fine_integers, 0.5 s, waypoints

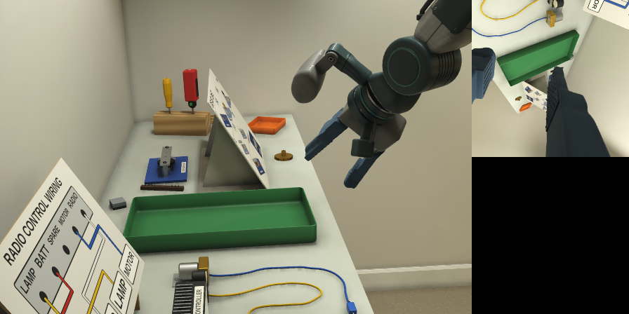R 533 -230 325, 68 -31 -67, 73 22 64, 62. Base. Camera 235 666 657, 42 -84 -34, -90 -43 -5
53316,-22994,32465,15609,17201,3115,6200,0,0,0

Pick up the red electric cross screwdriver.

53361,-22976,32450,15605,17206,3130,6200,-156,-13600,2670
